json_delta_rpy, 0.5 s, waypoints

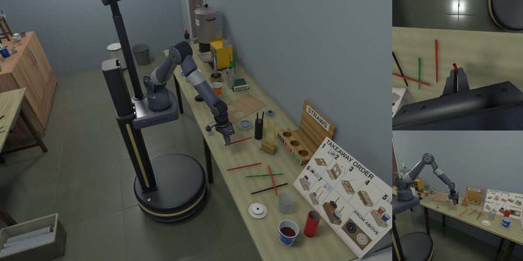R 365 -444 898, 14 -13 -98, -34 93 -17, 6. Base. Camera 14 -1531 1938, 13 76 -63, 96 -25 -11

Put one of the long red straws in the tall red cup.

{"arm": {"position": {"x": 33.0, "y": -101.8, "z": 94.9}, "rotation": {"roll": -18.4, "pitch": 24.3, "yaw": 13.6}, "grip": 0.07}}
